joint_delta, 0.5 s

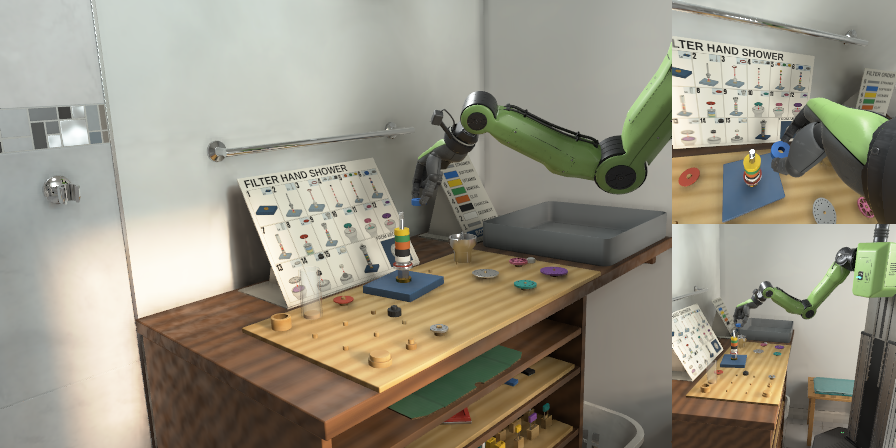R joints 19 25 100 -86 70, 585 -360 205, 33 16 -93, 44 -90 0, 16, tips 15 25 124, 15 67 126, 7 45 64, -10 42 57. Torso joints 804. Base. Camera 513 914 427, 19 -96 -21, -98 -19 -6

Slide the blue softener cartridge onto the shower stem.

R517479485513463485t500506499i501493498m500500501r500500500 B500500500
